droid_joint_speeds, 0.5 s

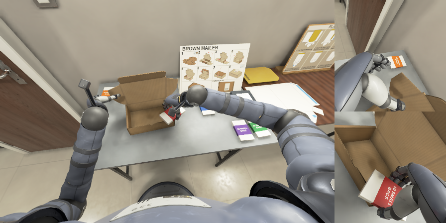R joints 54 40 -70 117 43 -67 36, 486 -69 113, 0 0 -100, 81 59 0, 63, tips 15 6 125, 21 84 125, 4 84 125, -12 84 121, -28 82 109. L joints 10 16 -18 130 -18 -88 121, 543 220 204, 82 -33 -47, -24 -94 25, 88, tips 15 5 124, 21 -99 126, 4 -98 125, -12 -99 122, -28 -97 106. Torso joints 726. Base. Head -6 54. Camera 123 -8 628, 59 -6 -81, -11 -99 0

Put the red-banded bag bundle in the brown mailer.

[-0.02, -0.83, -0.06, -0.55, -0.61, -0.58, 0.81, 0.49, 0.000, 0.000, 0.000, 0.000, 0.000, 0.000, 0.000, 0.000, 0.000, 0.000, 0.000, 0.000, 0.000, 0.000, 0.000, 0.00, 0.00, 0.00, 0.00, 0.00, 0.00, 0.00, 0.08, 0.000, 0.000, 0.000, 0.000, 0.000, 0.000, 0.000, 0.000, 0.000, 0.000, 0.000, 0.000, 0.000, 0.000, 0.000, 0.000, 0.000, 0.000, 0.000, 0.00, 0.00]
